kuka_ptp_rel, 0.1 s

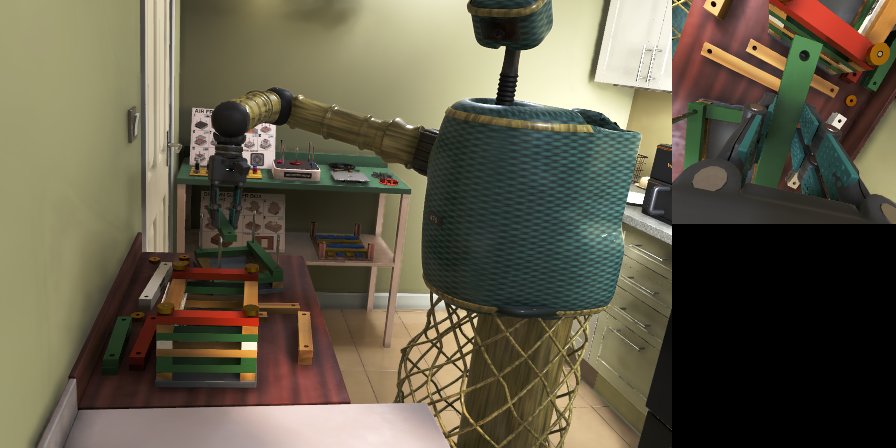R joints 102 51 85 115 99 80 -23, 680 -146 216, 7 18 -98, 100 -5 6, 27. Torso joints 675. Base. Camera 990 1165 626, -40 -87 -29, -92 39 9

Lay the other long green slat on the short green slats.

PTP_REL {A1 0.13, A2 1.86, A3 -0.40, A4 -0.57, A5 0.31, A6 0.34, A7 -3.19}
GRIP(0.0)
